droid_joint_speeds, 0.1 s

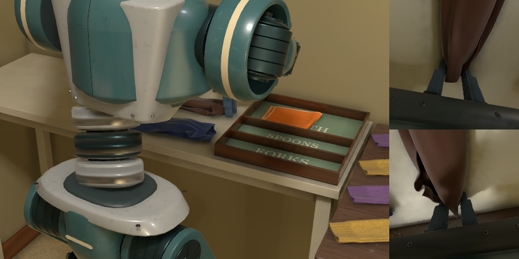R joints 67 -13 -84 41 63 -85 -42, 513 65 15, 1 -12 -99, 99 12 0, 20. L joints 82 46 -111 86 82 -68 -40, 483 299 13, -2 10 -99, -99 -11 1, 28. Torso joints 378. Base. Camera -775 -621 719, 75 47 -46, 53 -85 1

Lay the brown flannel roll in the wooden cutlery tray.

[0.00, 0.00, 0.00, 0.00, 0.00, 0.00, 0.00, 0.82, 0.00, 0.00, 0.00, 0.00, 0.00, 0.00, 0.00, 0.77, 0.000, 0.000, 0.000, 0.00]
